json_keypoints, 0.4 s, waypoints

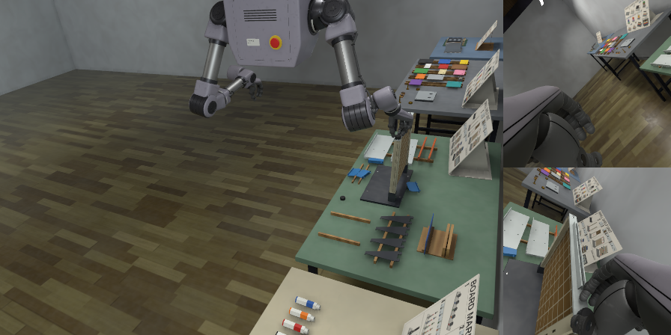R 302 -399 343, 1 0 -100, 87 -49 0, 23, tips 20 30 123, 22 66 125, 5 69 125, -11 41 63, -27 38 57. L 351 306 435, 26 10 -96, -96 12 -24, 25, tips 15 -27 124, 22 -67 125, 5 -66 125, -11 -40 66, -27 -38 59. Base. Camera -1293 -675 1095, 73 47 -49, 49 -87 -10
{"right": {"points": [301.5, -400.0, 462.5, 283.6, -388.9, 342.5, 320.8, -410.0, 342.6], "thumb": [19.5, 30.2, 123.2], "index": [22.2, 66.4, 124.6], "middle": [5.0, 69.4, 124.8], "ring": [-11.5, 41.0, 62.9], "little": [-27.2, 38.4, 57.1]}, "left": {"points": [320.2, 293.7, 550.7, 329.5, 308.7, 429.9, 372.5, 303.5, 440.9], "thumb": [15.2, -26.8, 124.0], "index": [22.2, -66.7, 125.1], "middle": [5.0, -66.2, 125.1], "ring": [-11.3, -40.0, 65.7], "little": [-27.1, -37.9, 59.2]}, "base": [0.0, 0.0, 0.000]}

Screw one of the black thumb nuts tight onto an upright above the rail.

{"right": {"points": [299.0, -401.1, 460.5, 273.8, -386.7, 340.5, 324.1, -414.9, 340.4], "thumb": [14.6, 20.4, 124.5], "index": [22.8, 72.5, 125.3], "middle": [5.0, 72.4, 125.8], "ring": [-11.5, 39.7, 65.8], "little": [-27.3, 37.3, 59.5]}, "left": {"points": [319.5, 293.3, 550.0, 328.6, 308.3, 429.2, 371.8, 303.1, 440.2], "thumb": [15.3, -26.6, 123.8], "index": [22.3, -67.4, 125.0], "middle": [5.0, -66.0, 125.2], "ring": [-11.4, -39.9, 65.7], "little": [-27.5, -38.2, 59.1]}, "base": [-0.2, -0.1, 0.000]}
